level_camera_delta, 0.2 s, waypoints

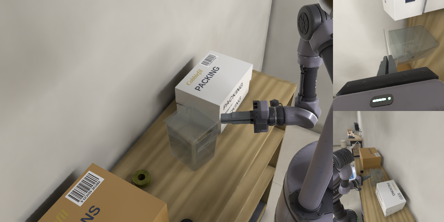R 135 925 855, -99 12 10, 11 99 -1, 5. Camera 2250, -5 71 70, 100 7 0

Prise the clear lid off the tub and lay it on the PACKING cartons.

R500484500500500498495
